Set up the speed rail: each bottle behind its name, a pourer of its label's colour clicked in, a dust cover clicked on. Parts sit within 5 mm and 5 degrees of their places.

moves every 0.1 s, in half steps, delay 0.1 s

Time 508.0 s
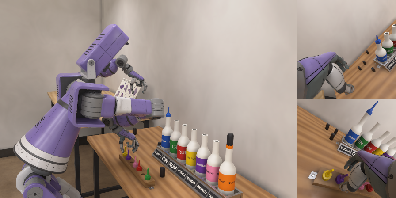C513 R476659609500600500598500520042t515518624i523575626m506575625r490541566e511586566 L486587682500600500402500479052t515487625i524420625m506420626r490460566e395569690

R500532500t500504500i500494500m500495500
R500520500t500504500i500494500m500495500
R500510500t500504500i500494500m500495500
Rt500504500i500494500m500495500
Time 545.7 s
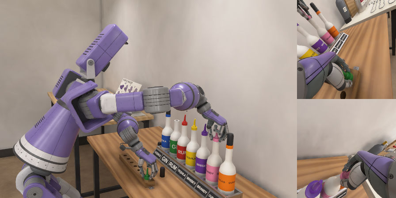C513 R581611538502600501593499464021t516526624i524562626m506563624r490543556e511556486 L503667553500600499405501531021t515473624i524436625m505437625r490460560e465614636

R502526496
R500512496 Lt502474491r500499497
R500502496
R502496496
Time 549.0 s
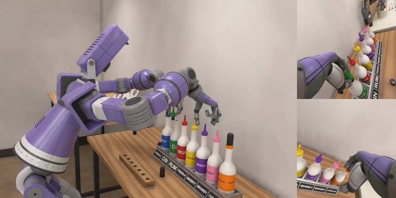C513 R562587525500600500598500522052t515513624i524580626m506580625r490540566e493563464 L539600610500600499404500528021t515473624i524436625m505437625r490457556e462574664

R475490501499486502500 L524490534501498498500
L513496520
R496498500
hold
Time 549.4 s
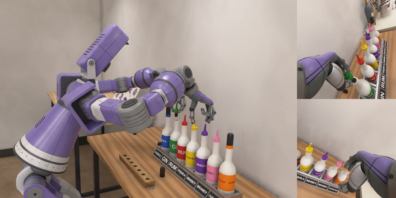C513 R559586526500600500596500528052t515513624i524580626m506580625r490540566e492564463 L542599615500600500404500527021t515473624i524436625m505437625r490457556e462573664

hold
L504510497
L506520496t501474491i498515495m501513495r500499500
L506528496
L504532497
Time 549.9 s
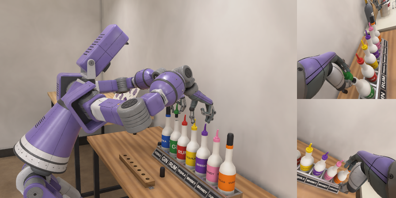C513 R559586525500600500596500528052t515513624i524580626m506580625r490540566e492564463 L543601614500600500404501527021t515473624i524437625m506437625r490457556e462574664

L503534499
L500530500
L500526500
L500520500t505474491
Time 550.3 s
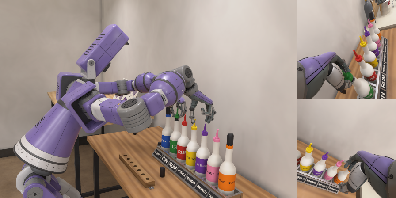C513 R559586525500600500596500528052t515513624i524580626m506580625r490540566e492564463 L544607614500600500404500527021t513473624i525437625m507436626r490457556e462578664

hold
hold
hold
L500512500t505471489i496515495m498515493
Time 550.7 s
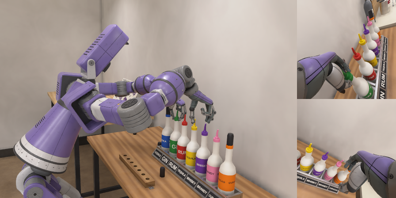C513 R559586526500600500596500528052t515513624i524580626m506580625r490540566e492564463 L544610614500600500404501527021t514473624i525437625m507436626r490457556e461580664

L500522500t506470489i496516495m498516493
L498528499
L500534500
R504502502 L500534500t505469489i498515495
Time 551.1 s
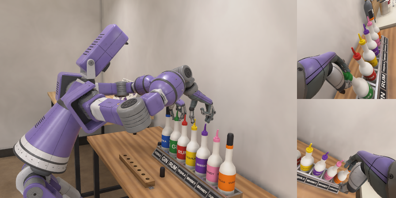C513 R559586525500600500596500528052t515513624i524580626m506580625r490540566e492564463 L544610614502600500404502527021t513473624i524438625m505437625r490457556e461581664

hold
L500520500e499498502
L500506500
L500500500
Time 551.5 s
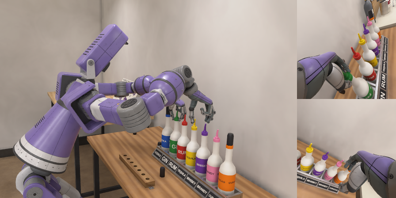C513 R559586526500600500596500528052t515513624i524580626m506580625r490540566e492564463 L544611614502600500404502527021t513473624i524438625m505437625r490457556e461580664

L500494500
L500494500
hold
hold
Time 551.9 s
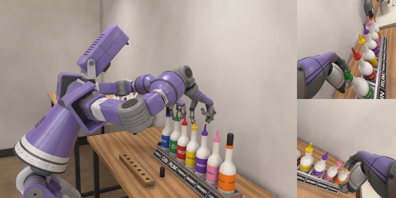C513 R559586526500600500596500528052t515513624i524580626m506580625r490540566e492564463 L544610614500600500404500527021t514473624i524437625m505437625r490457556e461579664

hold
hold
hold
L500498500t502482495i498509497m500509496
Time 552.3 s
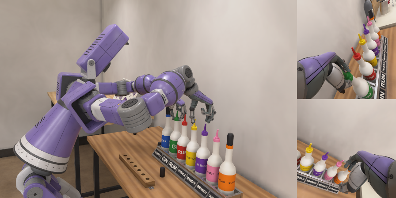C513 R559586526500600500596500528052t515513624i524580626m506580625r490540566e492564463 L544610614500600500404500527021t514473624i524437626m505437626r490457556e461579664

L500500500t500498500i500501500m500501500
Lt500501500i500499500m500499500
Lt500501500i500498500m500498500
Lt500501500i500498500m500498500
L500498500t500502500i500497500m500498500
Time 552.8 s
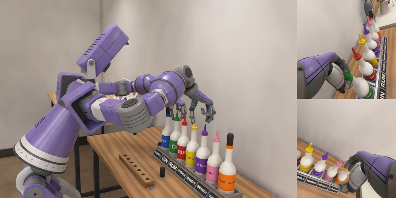C513 R559586526500600500596500528052t515513624i524580626m506580625r490540566e492564463 L544610614501600500404501527026t513476625i524435626m505435626r490457556e461579664

L500484500t501506500i500492500m500492500r500502503
L500468500t502512499i500487499m501487499r500501505
L500454500t502512499i499488499m501487499r500501505
L497448501t501506500i499492500r500501506
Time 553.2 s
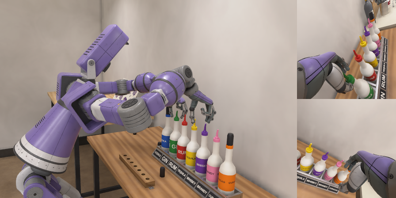C513 R559586526500600500596500528052t515513624i524580626m506580625r490540566e492564463 L544606614501600500404501527045t515484624i524425625m506425625r490458560e462577664

L496448509499498502500t500501500
L492456521499494502500t500498500r500501504
L487464536500492500500r500501502
L480470550502490501500
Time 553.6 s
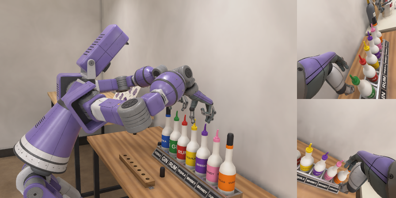C513 R559586526500600500596500528052t515513624i524580626m506580625r490540566e492564463 L542594618500600500403500524053t515487624i523419626m506419625r490459565e461571666

L473476565500484500500
L470478576500482500500e456488541
L465492581500480500500e447494545
L462508577500480500500
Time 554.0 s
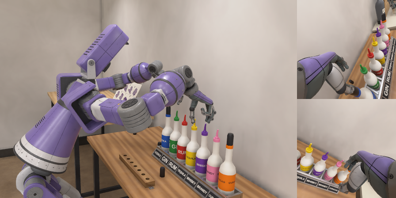C513 R559586526500600500596500528052t515513624i524580626m506580625r490540566e492564463 L536590633500600500401501512052t515487624i523419626m506419625r490460566e452569673

L461526576500480500500
L459536571500482500500
L460540559501484503500
L467538544501488503500
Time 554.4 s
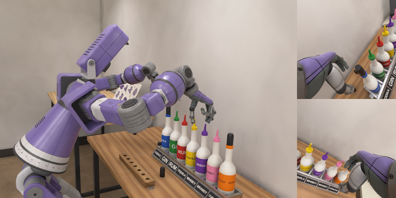C513 R559586526500600500596500528052t515513624i524580626m506580625r490540566e492564463 L528596647501600500400501499052t515487624i523419626m506419625r490460566e443573680

L476532531500492500500
L482524523500494500500
L490512511
hold
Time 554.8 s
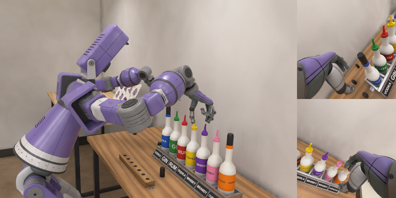C513 R559586526500600500596500528052t515513624i524580626m506580625r490540566e492564463 L523602653500600500400500493052t515487624i523419626m506419625r490460566e435577684

hold
L500500500
hold
B504500501
B516499503
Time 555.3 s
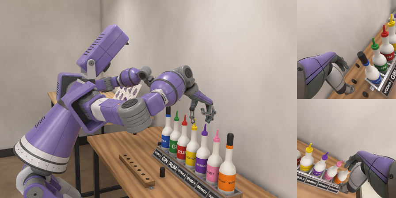C513 R559586526500600500596500528052t515513624i524580626m506580625r490540566e492564463 L523602653500600500400500493052t515487624i523419626m506419625r490460566e435577684

B529498505
B534498506
B527499505
hold
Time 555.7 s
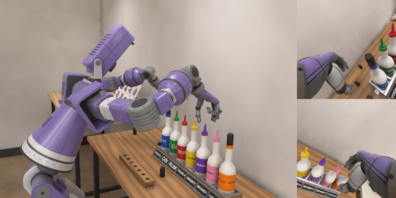C513 R571586532499600500596501529052t515513624i524580626m506580625r490540566e505564470 L533602659500600500400500492052t515487624i523419626m506419625r490460566e444577689

hold
hold
hold
hold
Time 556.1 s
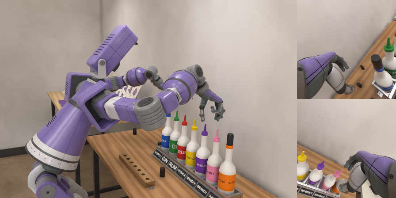C513 R570585533500600500596500529052t515513624i524580626m506580625r490540566e505564470 L533602659500600500400500492052t515487624i523419626m506419625r490460566e444577689

hold
hold
hold
hold
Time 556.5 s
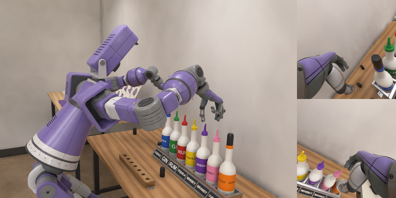C513 R571586533500600500596500529052t515513624i524580626m506580625r490540566e505564470 L533602660500600500400500492052t515487624i523419626m506419625r490460566e444577689

R492504512500498500500
R479508523
R467514539500496500500
R459518551500494500500
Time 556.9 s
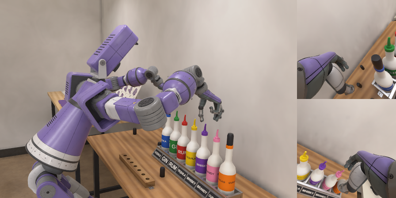C513 R569587535500600500595500530052t515513624i524580626m506580625r490540566e505564470 L533602660500600500400500492052t515487624i523419626m506419625r490460566e444577689

R448524563500492500500
R438528574500490500500
R432528580500490500500
R433530583501490503500e529478531
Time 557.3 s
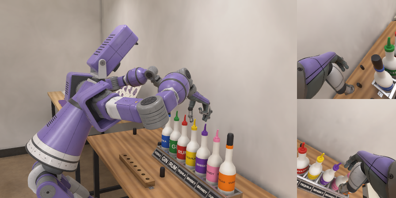C513 R559591548500600500594500535052t515513624i524580626m506580625r490540566e508563472 L533602660500600500400500492052t515487624i523419626m506419625r490460566e444577689

R435530584502490501500
R437530585500490500500
R439532586500490500500
R445532586502492501500
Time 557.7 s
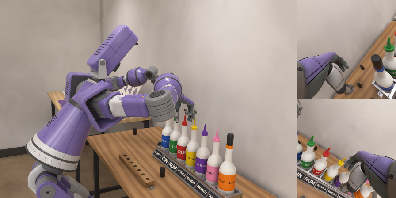C513 R545598566500600499591500542052t515513624i524580626m506580625r490540566e515559480 L533602660500600500400500492052t515487624i523419626m506419625r490460566e444577689

R447534587502492501500e549476585
R448534590500492500500e549476599
R450534589500492500500e544484603
R451534592502492501500e538492611
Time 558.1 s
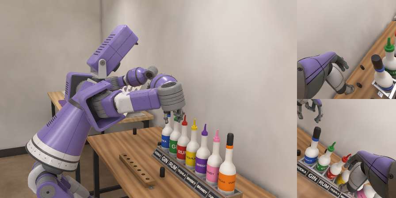C513 R532606586500600499588500548052t515513624i524580626m506580625r490540566e528553504 L533602660500600500400500492052t515487624i523419626m506419625r490460566e444577689

R452534590502494501500e532496610
R449534591500492500500e524500616
R450534589500492500500e514508619
R451534592500492500500e507510615
